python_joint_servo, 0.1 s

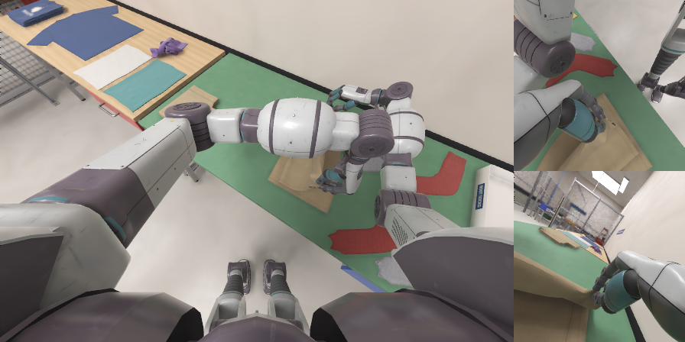R joints 37 26 6 70 80 -76 -71, 768 -360 902, 27 38 -89, 51 73 46, 0, tips 24 52 151, 32 72 155, 6 69 154. L joints 72 0 -88 107 65 -96 -21, 356 -226 952, 30 44 -85, 49 69 53, 0, tips 24 -54 150, 32 -71 154, 7 -66 152. Torso joints 554. Base. Head 0 63. Camera 112 0 1513, 45 0 -89, 0 -100 0
right.servo_j([0.652, 0.447, 0.102, 1.215, 1.403, -1.328, -1.244])
right.gripper.move(0.000)
right.move_thumb(0.024, 0.052, 0.151)
right.move_index(0.032, 0.072, 0.155)
right.move_middle(0.006, 0.069, 0.154)
left.servo_j([1.257, 0.004, -1.528, 1.872, 1.141, -1.667, -0.361])
left.gripper.move(0.000)
left.move_thumb(0.024, -0.054, 0.150)
left.move_index(0.032, -0.071, 0.154)
left.move_middle(0.007, -0.066, 0.152)
torso.move(0.554)
base.move(0.000, 0.000, 0.000)
head.move(0.001, 1.099)

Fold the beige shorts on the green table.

right.servo_j([0.643, 0.448, 0.115, 1.190, 1.420, -1.328, -1.283])
right.move_thumb(0.026, 0.079, 0.138)
right.move_index(0.029, 0.049, 0.145)
right.move_middle(0.007, 0.059, 0.149)
left.servo_j([1.238, -0.027, -1.560, 1.839, 1.108, -1.654, -0.353])
left.move_thumb(0.026, -0.078, 0.139)
left.move_index(0.029, -0.050, 0.145)
left.move_middle(0.007, -0.060, 0.149)
